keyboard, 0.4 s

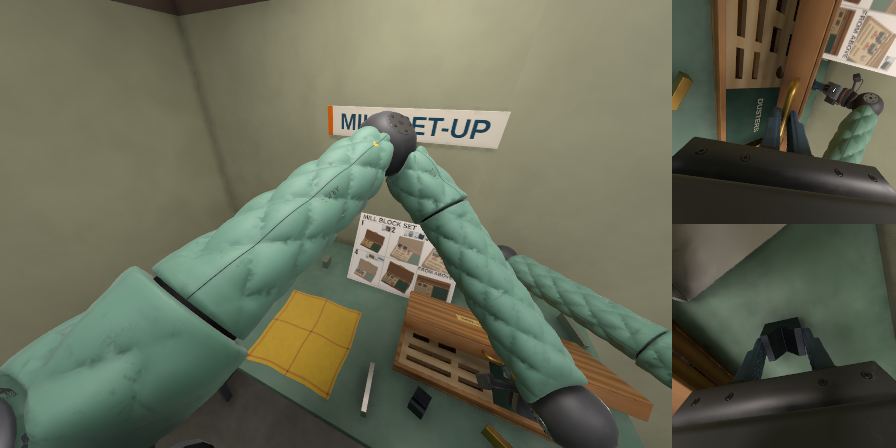R 556 716 578, 0 100 0, 68 0 73, 50. L 394 554 259, 29 71 64, 30 -70 64, 10. Base. Head 22 32. Camera 1611, 0 54 84, 100 1 0

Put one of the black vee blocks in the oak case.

R> r9 x10 L> x3
